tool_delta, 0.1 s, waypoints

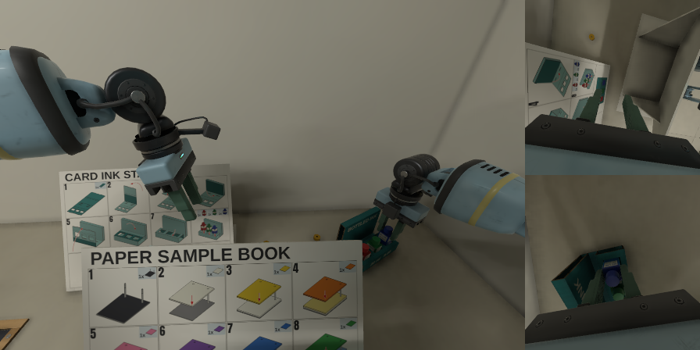R 370 436 413, 0 100 0, 49 0 -87, 29. L -138 248 302, 21 98 1, 5 1 -100, 38. Base. Head -3 30. Camera 504, 0 51 86, 100 0 0

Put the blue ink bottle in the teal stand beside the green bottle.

R500500503500500501494 L500500500501500499500 B500500500
